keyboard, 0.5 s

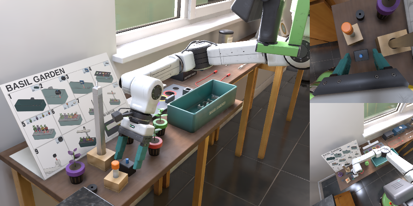R -70 562 748, -25 91 -34, -79 1 61, 66. Base. Camera 604, 1 44 90, 100 -2 0

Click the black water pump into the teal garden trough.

> a2 f6 s3 x35
